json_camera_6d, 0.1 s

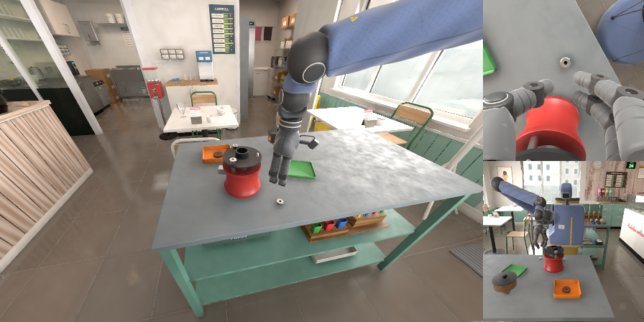R 139 51 562, 1 83 56, -46 50 -73, 26, tips 0 -25 177, 15 23 178, -15 24 178. Camera 1336, 0 -82 -57
{"arm": {"position": [0.139, 0.051, 0.562], "rotation": [0.885, 0.256, -0.388, -0.465, 0.502, -0.729], "gripper": 0.026, "thumb": [0.000, -0.025, 0.177], "index": [0.015, 0.023, 0.178], "middle": [-0.015, 0.024, 0.178]}}

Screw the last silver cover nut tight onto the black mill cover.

{"arm": {"position": [0.149, 0.091, 0.585], "rotation": [0.994, 0.055, -0.093, -0.108, 0.565, -0.818], "gripper": 0.025, "thumb": [0.000, -0.024, 0.177], "index": [0.015, 0.023, 0.178], "middle": [-0.015, 0.023, 0.178]}}
